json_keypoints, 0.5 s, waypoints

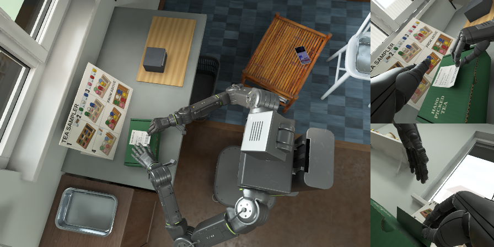R 576 -58 917, 73 48 -49, 41 28 87, 0, tips 15 36 104, 20 45 105, 7 43 104, -9 36 47, -18 35 43. L 532 72 968, 18 -7 -98, -80 57 -19, 25, tips 46 -87 63, 22 -120 82, 4 -129 86, -15 -122 82, -34 -104 71. Base. Camera 222 199 2095, 15 -27 -95, -98 -19 -10
{"right": {"points": [488.5, -115.3, 976.2, 571.5, -60.6, 908.2, 579.7, -55.0, 925.6], "thumb": [14.6, 36.2, 103.6], "index": [20.1, 45.0, 104.6], "middle": [7.2, 43.1, 103.8], "ring": [-8.9, 35.7, 46.8], "little": [-18.4, 34.8, 42.6]}, "left": {"points": [510.2, 80.5, 1085.9, 514.4, 84.5, 963.9, 550.0, 58.8, 972.5], "thumb": [46.3, -87.4, 62.6], "index": [22.3, -120.5, 81.7], "middle": [3.7, -128.8, 85.6], "ring": [-14.9, -121.5, 82.0], "little": [-33.8, -103.5, 71.3]}, "base": [0.0, 0.0, 0.000]}

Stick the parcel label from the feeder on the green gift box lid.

{"right": {"points": [488.1, -118.0, 976.5, 569.7, -61.4, 908.4, 577.8, -55.7, 925.8], "thumb": [17.8, 52.5, 96.0], "index": [17.8, 35.9, 100.3], "middle": [3.7, 32.2, 97.6], "ring": [-9.1, 35.8, 46.6], "little": [-18.1, 34.8, 42.5]}, "left": {"points": [538.0, 108.5, 1005.7, 542.8, 113.0, 883.8, 578.7, 87.0, 892.6], "thumb": [45.9, -87.1, 62.3], "index": [22.3, -120.6, 81.5], "middle": [4.0, -129.3, 85.1], "ring": [-14.9, -121.7, 81.8], "little": [-33.6, -102.7, 72.1]}, "base": [-0.1, 0.0, 0.000]}
